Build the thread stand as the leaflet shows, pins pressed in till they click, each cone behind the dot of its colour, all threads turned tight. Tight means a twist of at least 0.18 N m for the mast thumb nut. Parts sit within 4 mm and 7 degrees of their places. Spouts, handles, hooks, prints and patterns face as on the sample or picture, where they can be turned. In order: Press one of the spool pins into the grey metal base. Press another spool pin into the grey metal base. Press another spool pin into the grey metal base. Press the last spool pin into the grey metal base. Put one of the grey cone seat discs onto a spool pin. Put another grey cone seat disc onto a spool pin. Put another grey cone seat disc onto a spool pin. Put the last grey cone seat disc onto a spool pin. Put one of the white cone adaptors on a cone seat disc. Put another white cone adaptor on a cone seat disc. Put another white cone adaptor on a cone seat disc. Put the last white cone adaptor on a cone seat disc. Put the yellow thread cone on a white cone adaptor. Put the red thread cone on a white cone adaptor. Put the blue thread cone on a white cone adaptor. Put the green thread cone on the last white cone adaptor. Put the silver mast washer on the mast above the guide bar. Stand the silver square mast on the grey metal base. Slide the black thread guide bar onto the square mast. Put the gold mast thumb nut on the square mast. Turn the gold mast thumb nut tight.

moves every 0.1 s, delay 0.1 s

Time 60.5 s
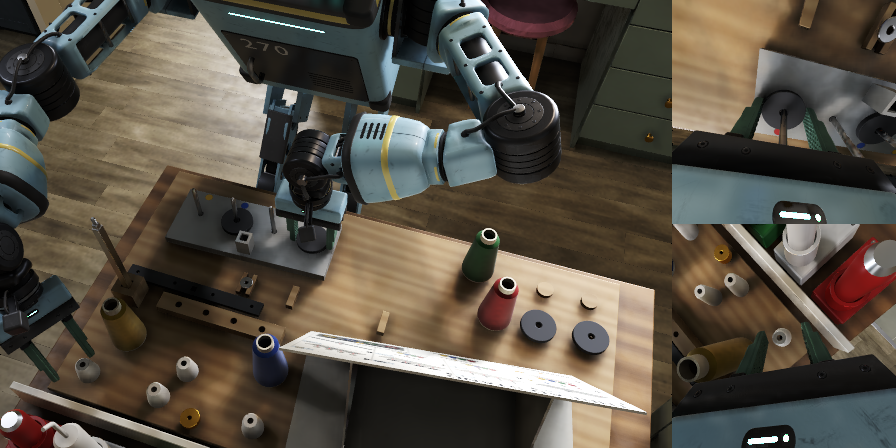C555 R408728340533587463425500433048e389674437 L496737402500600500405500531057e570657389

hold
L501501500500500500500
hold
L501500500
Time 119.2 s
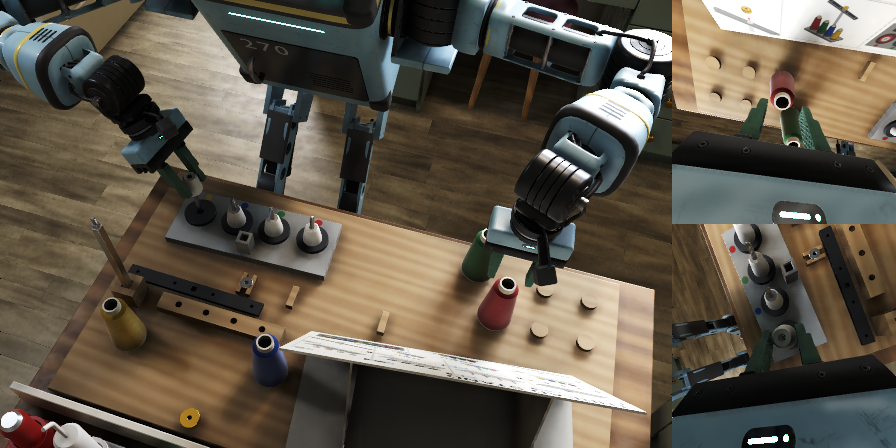C555 R446719418545587477453500411032e356670472 L572708364500600500405500531045e621661426

R500519500
R500525500
R500526500
R500523500
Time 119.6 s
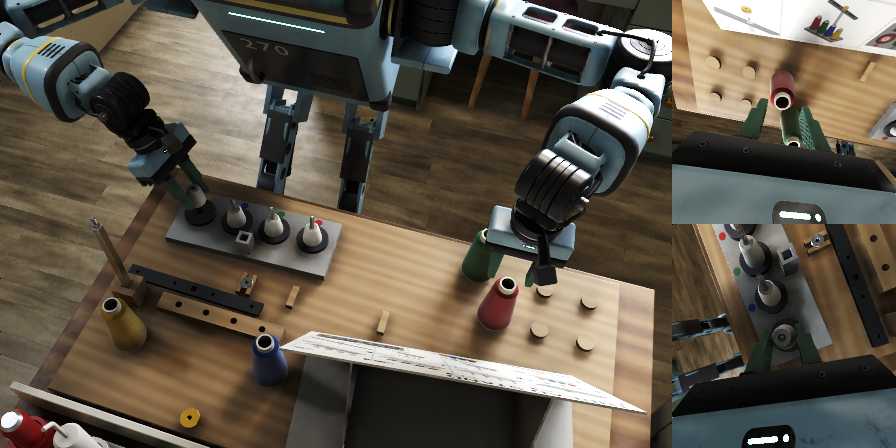C555 R447729418545586477454500411032e357675472 L572708364500600500405500531045e621661426

R499516500
R500510500
hold
R500501500
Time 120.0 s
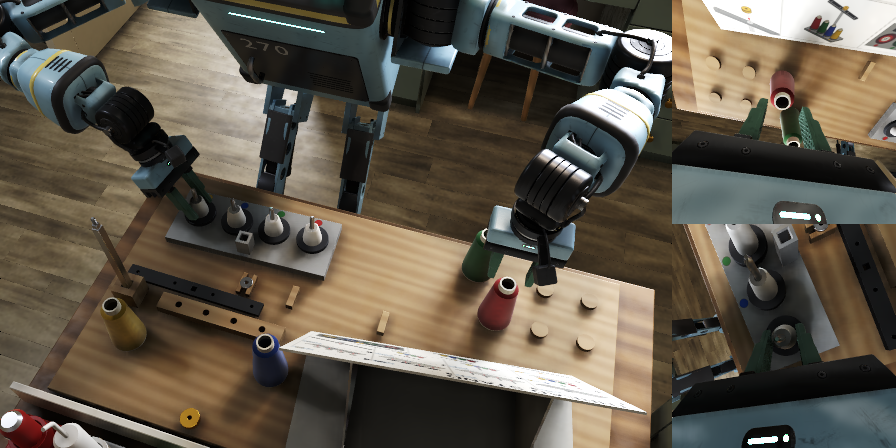C555 R447734418545586477454500411032e357678472 L572708364500600500405500531045e621661426

hold
hold
R500500500500500500510
hold
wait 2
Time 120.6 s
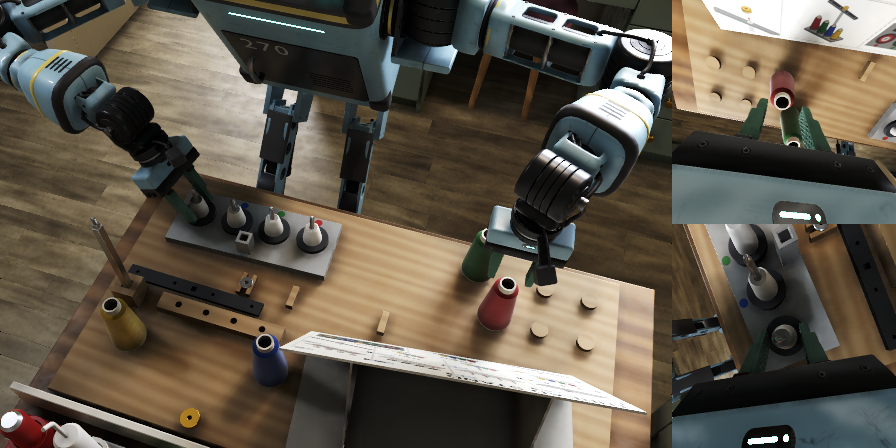C555 R447734418545586477454500411042e357678472 L572708364500600500405500531045e621661426

R500495500
R500487500e499489499
R499474500500501501500
R500461501502501503500
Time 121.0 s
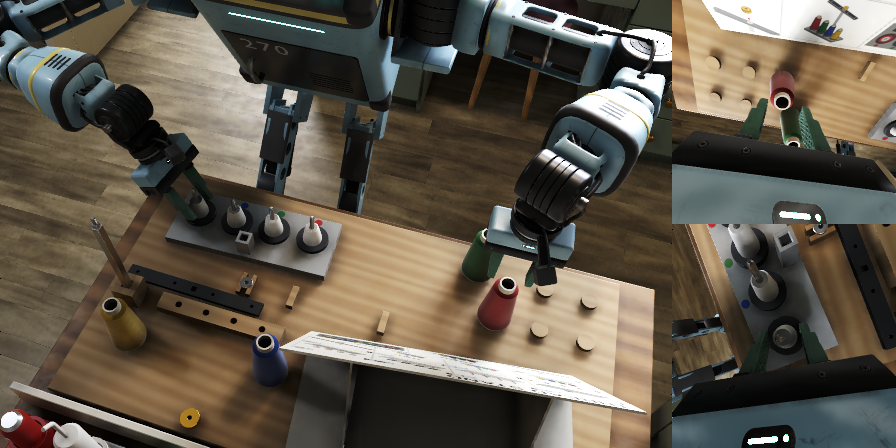C555 R446730418544587477453500412042e357674472 L572708364500600500405500531045e621661426

R500455496503502505500
R499456486504503507500
R499464473506503508500
R500479460507503509500e527476464
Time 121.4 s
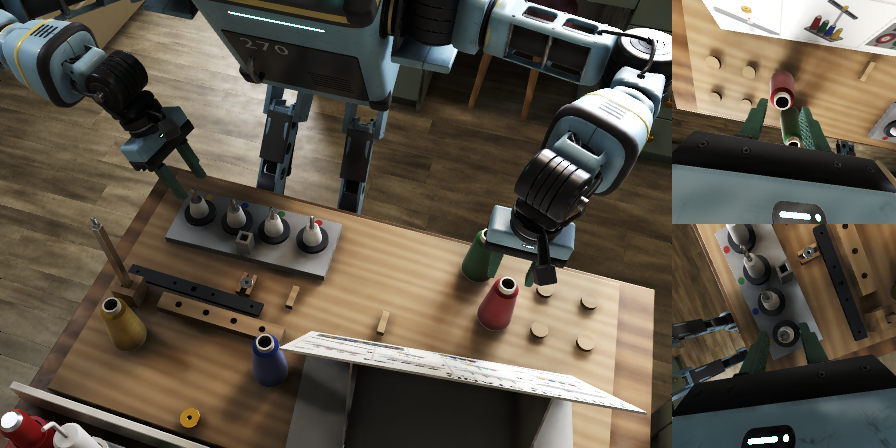C555 R446711413536591480450500413042e361663463 L572708365500600500405500531045e621661426

R499490451506503509500
R496497448505503509500
R490500449505504508500
R483499451505504508500
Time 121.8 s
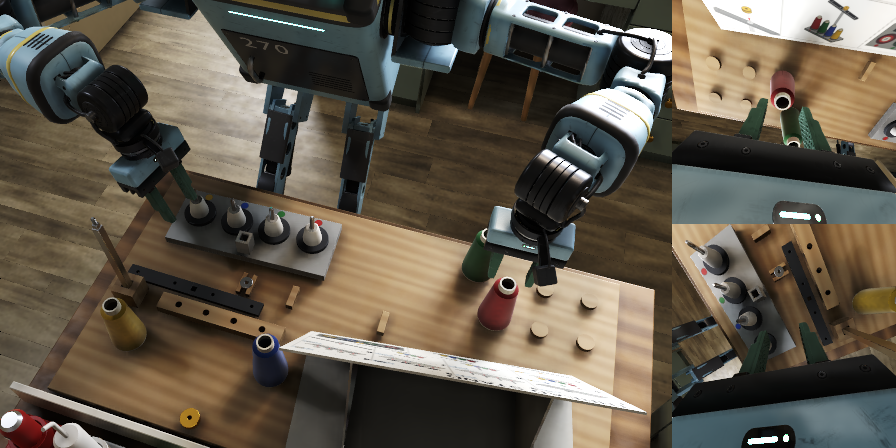C555 R444707392522597488446502416042e375657448 L572708364500600500405500531045e621660426

R475499453505503509500e528494478
R469500456504503509500e526493482
R466501460504503508500e526495483
R465500463504503508500e528496484
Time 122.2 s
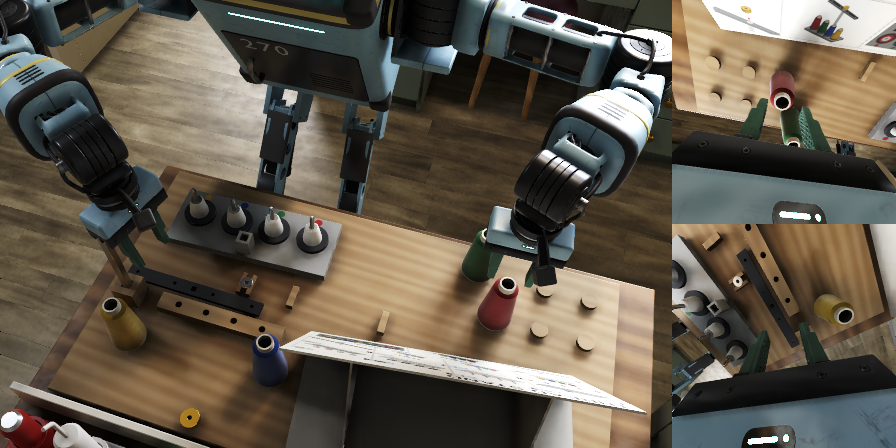C555 R433706372510599495442502419042e387655439 L572708364500600500405500531045e621660426

R471505471504503507500
R480508481502502505500
R488509490501501504500
hold
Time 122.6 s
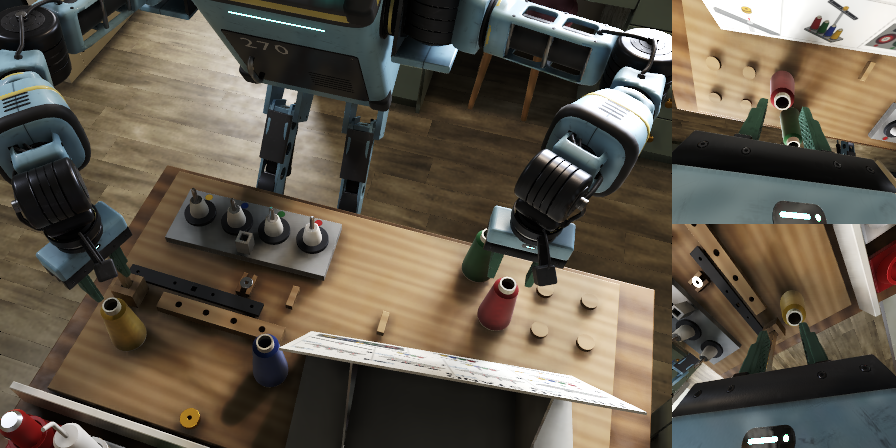C555 R422708361501600500439501421042e396656434 L572708364500600500405500531045e621660426

R499501499
hold
hold
R501507497
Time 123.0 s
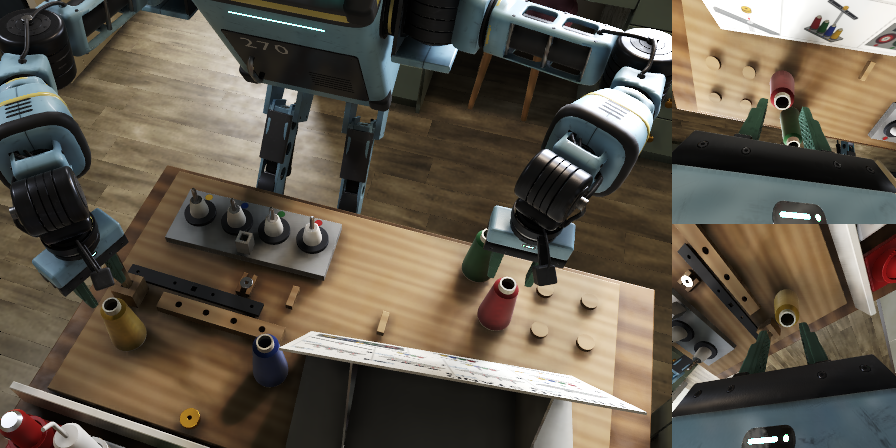C555 R422709361500600500439500421042e396656434 L572708364500600500405500531045e621660426

R502513493
R502517493
R501517495
R500513498
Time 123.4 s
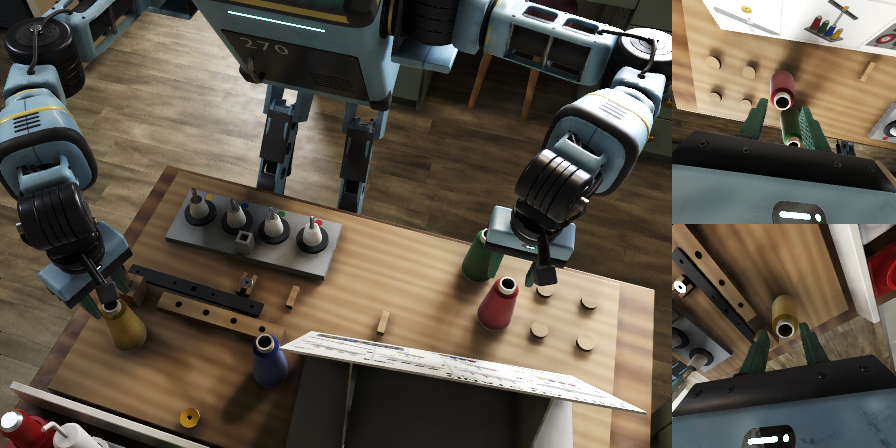C555 R422715358500600500439500421042e399660432 L572708364500600500405500531045e621660426

R500508500
R500503500
hold
R500500500500500500460
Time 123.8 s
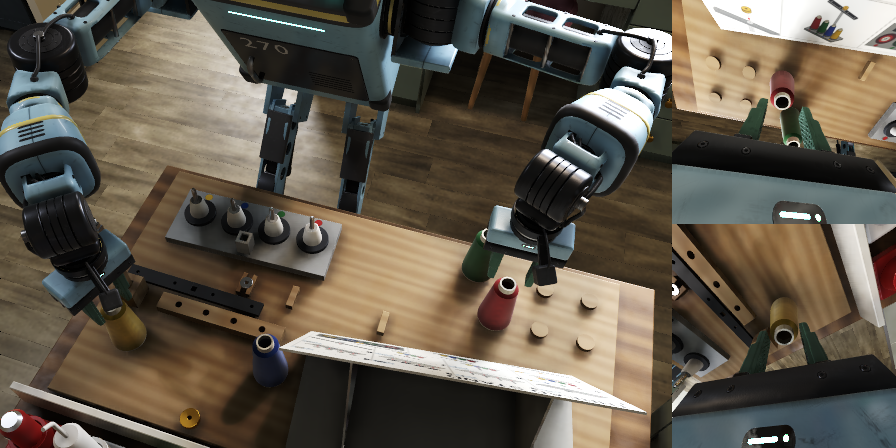C555 R422717358500600500439500421042e399661432 L572708364500600500405500531045e621660426

R500500500500500500460
R500500500500500500462
hold
hold
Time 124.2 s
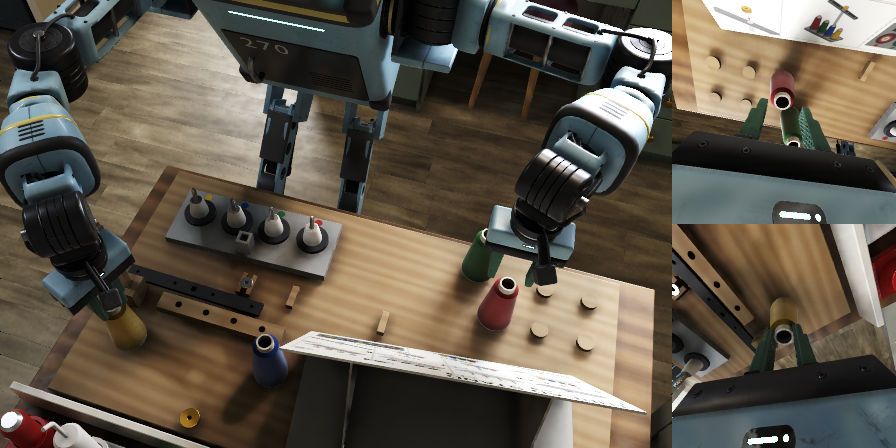C555 R422717358500600500439500421025e399661432 L572708365500600500405500531045e621660426

R500501500
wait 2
R500493500
R501483501500501500500
R504469504500502500500
R508460509500503500500e497477503
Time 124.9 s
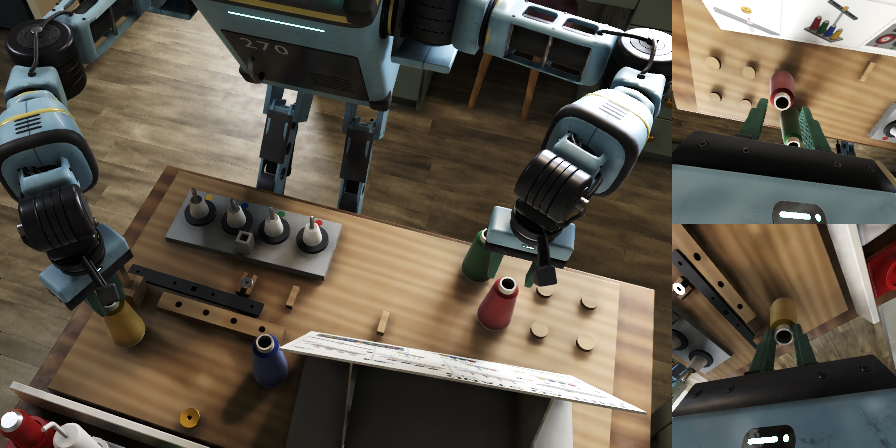C555 R423710359500600500437500422025e399657432 L572708364500600500405500531045e621660426

R515460517500503500500e491474508
R522466525500503500500
R527477532500503499500
R530486536500503499500
